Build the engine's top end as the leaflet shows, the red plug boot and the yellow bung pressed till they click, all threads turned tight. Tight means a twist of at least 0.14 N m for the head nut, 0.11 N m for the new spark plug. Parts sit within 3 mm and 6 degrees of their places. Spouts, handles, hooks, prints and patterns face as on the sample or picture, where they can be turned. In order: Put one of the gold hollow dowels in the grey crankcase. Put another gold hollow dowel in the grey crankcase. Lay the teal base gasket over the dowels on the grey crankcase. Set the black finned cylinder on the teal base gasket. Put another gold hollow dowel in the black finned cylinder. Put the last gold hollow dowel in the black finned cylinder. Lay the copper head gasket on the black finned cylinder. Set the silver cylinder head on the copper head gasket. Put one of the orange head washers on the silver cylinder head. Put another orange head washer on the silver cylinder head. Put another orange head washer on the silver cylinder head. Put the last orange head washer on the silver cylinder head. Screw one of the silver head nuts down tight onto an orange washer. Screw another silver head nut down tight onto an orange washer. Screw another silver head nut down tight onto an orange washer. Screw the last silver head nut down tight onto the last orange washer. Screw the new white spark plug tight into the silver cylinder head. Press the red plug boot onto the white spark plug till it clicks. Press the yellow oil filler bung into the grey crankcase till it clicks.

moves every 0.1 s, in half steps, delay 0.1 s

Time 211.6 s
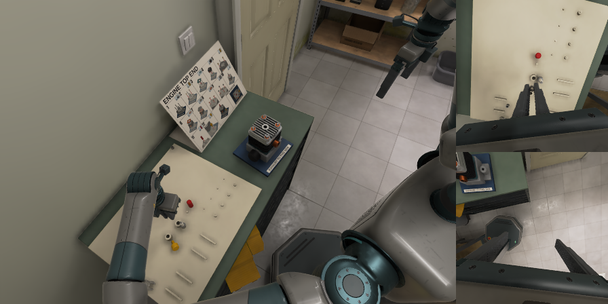C559 R631669411500600500579500562128e598553350 L438718321500600500599500487012e443647238

L586456587500454500500
L584458586500454500500
L584460586500452500500
L585460589501452498500
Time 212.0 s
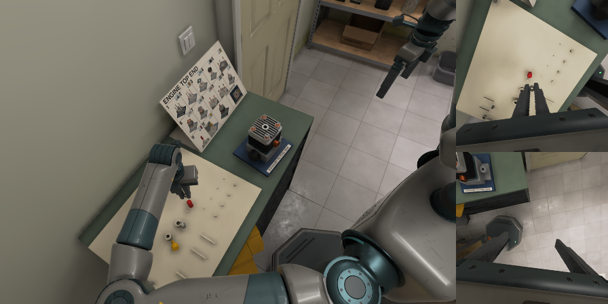C559 R631669411500600500579500562128e598554349 L452710336500600500599500515012e441644254

L586464587500452500500
L586466587500452500500e510474603
L586468587502452501500e517472609
L585470589502452501500e521476608
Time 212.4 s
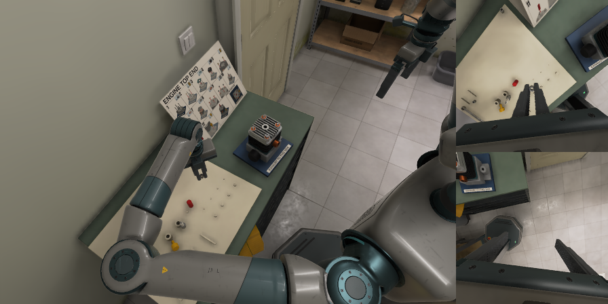C559 R631669411500600500579500562128e598554349 L467704352500600499590500543012e443639273

L586472587500454500500e527480611
L586476587500454500500e532480609
L584476586503454499500e537480607
L586478587503452499500e542480605
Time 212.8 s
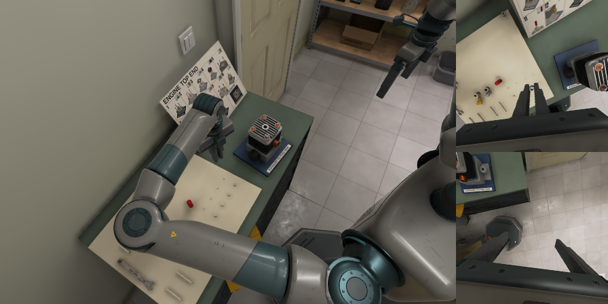C559 R631669411500600500579500562128e598553349 L479700365500600499577501564012e447636288

L584480586502452501500e549480606
L584484586500452500500
L584484586500452500500
L584484586502452501500
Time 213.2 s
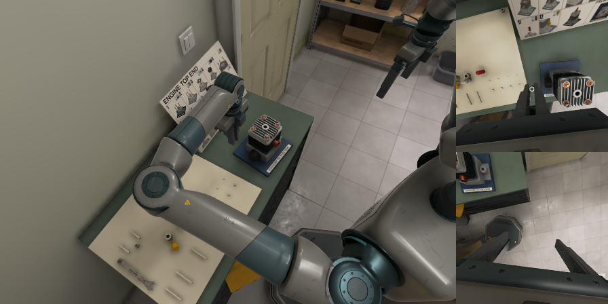C559 R631669411500600500579500562128e598553349 L496697383500600499552501585012e457632310

L584484586502454501500
L584486586502454501500
L582490585502454501500
L579494582502456501500
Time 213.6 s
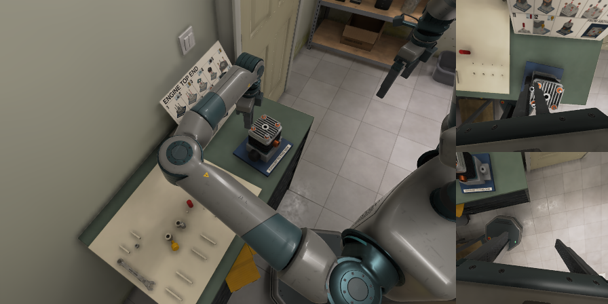C559 R631670411500600500579500562128e598553349 L509695396500600499529501596012e467630323

L569504571502462501500
L556516556503468499500
L533528533503480499500
L516532514
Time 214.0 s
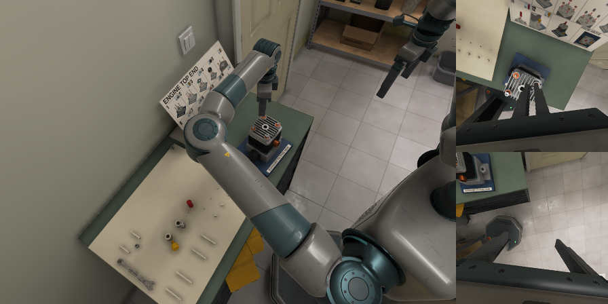C559 R631670411500600500579500562128e598553349 L521695410500600499505501600012e479629336

L502522501
L499510497500500500500
hold
hold
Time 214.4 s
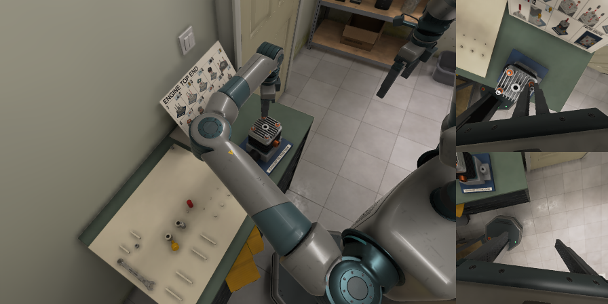C559 R631670411500600500579500562128e598553349 L523700412500600500501500600012e481632338

L502498496
hold
L500502496
L499506497
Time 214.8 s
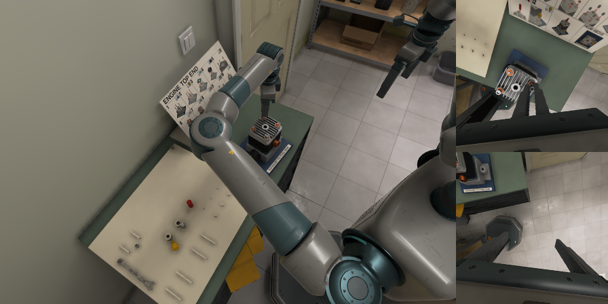C559 R631670411500600500579500562128e598553349 L523700412500600500501500600012e481632338

hold
hold
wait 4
L498500495
hold
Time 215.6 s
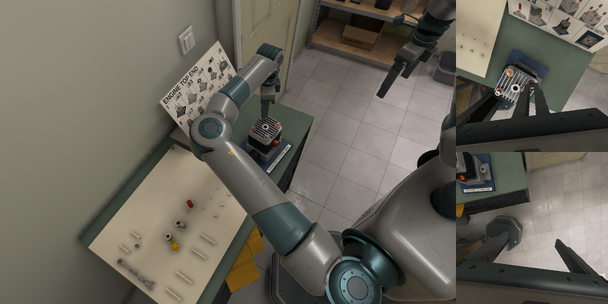C559 R631670411500600500579500562128e598553349 L523701412500600500501500600012e481633338

hold
hold
hold
L501502498
L499506497
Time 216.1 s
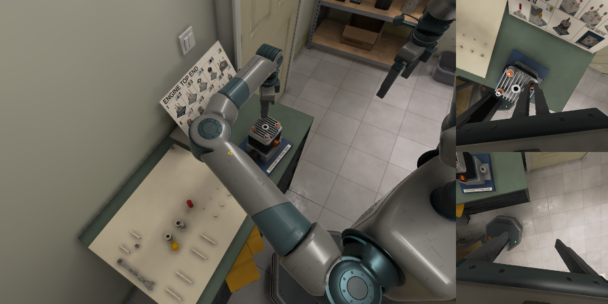C559 R631670411500600500579500562128e598553349 L523701411500600500501500600012e480633338

L499510497
L500510496
hold
L502502496
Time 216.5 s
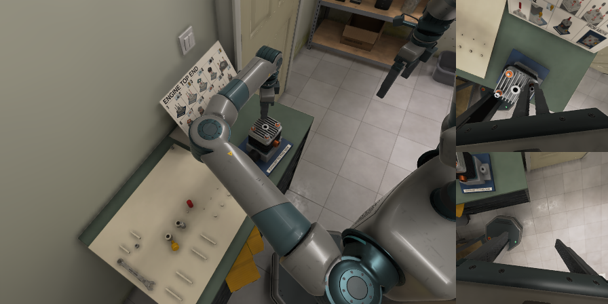C559 R631670411500600500579500562128e598553349 L523703411500600500501500600012e480634338

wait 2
L500500496500516500500
L499500497500536500500
L501500498500570500500
L501500498500600500500
